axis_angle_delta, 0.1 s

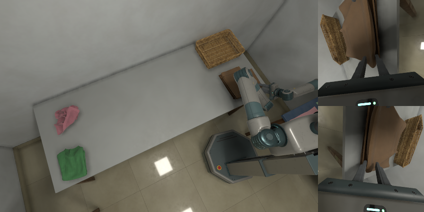R 509 -201 68, 68 13 -73, 71 14 69, 34. L 473 -8 68, 68 13 -73, -71 -13 -69, 34. Base. Camera 74 888 1519, 31 -11 -94, -26 -97 3

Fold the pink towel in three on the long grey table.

right position: -1.8 -0.3 0.7; rotation: -0.20 0.98 0.00 7.1
left position: -1.8 -0.3 0.6; rotation: -0.20 0.98 0.00 7.1
base: 0.0 0.0 0.0
